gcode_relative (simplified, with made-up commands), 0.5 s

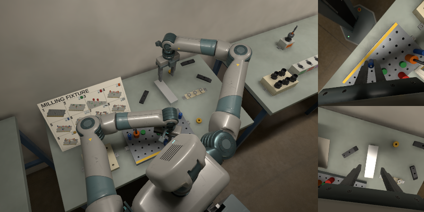R 586 -460 157, 0 0 -100, -15 -99 0, 75. L 299 -203 75, 0 0 -100, 82 57 0, 21. Base. Camera -5 166 1136, 39 -39 -83, -66 -75 4

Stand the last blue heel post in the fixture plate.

T2 G91 G1 X-0.1 Y0.2 Z-15.6 A0.0 B0.0 C0.0 S0.3
